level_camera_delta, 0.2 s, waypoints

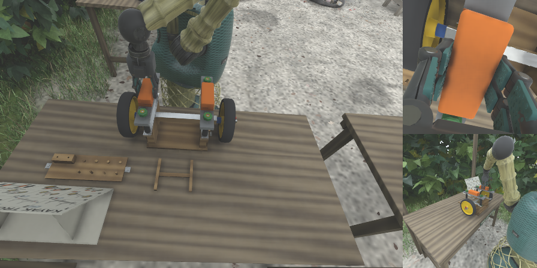R -166 505 546, -1 100 0, 100 1 -1, 47. Base. Camera 768, 6 82 57, 100 -8 0

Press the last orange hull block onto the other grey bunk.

R500499500500500500486
